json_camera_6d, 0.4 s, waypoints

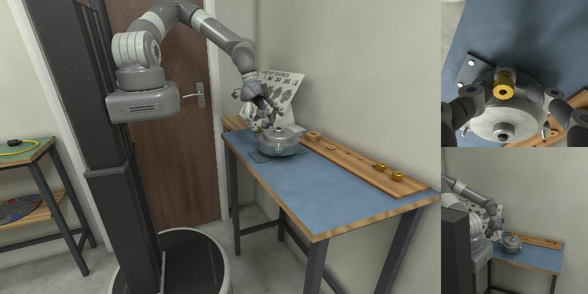R 159 -90 860, 25 94 23, 68 -34 65, 37, tips 0 -37 177, 30 125 157, 0 24 178, -30 125 157. Camera 372, -7 -91 -41
{"arm": {"position": [0.159, -0.090, 0.860], "rotation": [-0.686, 0.009, 0.727, 0.682, -0.340, 0.648], "gripper": 0.037, "thumb": [0.000, -0.037, 0.177], "index": [0.030, 0.125, 0.157], "middle": [0.000, 0.024, 0.178], "ring": [-0.030, 0.125, 0.157]}}

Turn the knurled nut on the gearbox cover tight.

{"arm": {"position": [0.140, -0.090, 0.864], "rotation": [-0.686, 0.009, 0.727, 0.680, -0.346, 0.646], "gripper": 0.026, "thumb": [0.000, -0.023, 0.174], "index": [0.030, 0.125, 0.157], "middle": [0.000, 0.025, 0.178], "ring": [-0.030, 0.126, 0.156]}}
